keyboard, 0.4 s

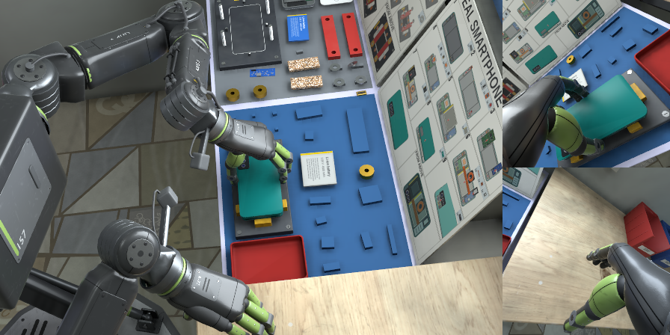R -136 1089 565, 0 100 0, 98 0 -21, 96, tips 15 -12 123, 21 106 124, 4 106 125, -13 107 122, -28 104 102. L -103 1224 923, 0 100 0, -100 0 -6, 72, tips 15 -4 125, 24 -91 126, 7 -91 125, -10 -43 56, -22 -41 51. Base. Camera 1264, -7 79 61, 100 9 0

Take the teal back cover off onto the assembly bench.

L> r7 x15
